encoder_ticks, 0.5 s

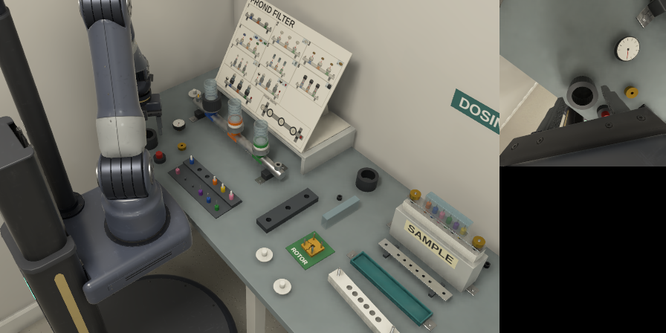R joints -57 31 111 -1 38 -3, 249 290 849, 0 -1 -100, 87 -50 1, 71. Torso joints 472. Base. Camera -233 -850 1892, 43 57 -70, 79 -61 -1
1398,2400,3308,2042,2485,2019,71,472,0,0,2048

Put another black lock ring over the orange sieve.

1397,2432,3312,2041,2448,2021,71,472,0,0,2048
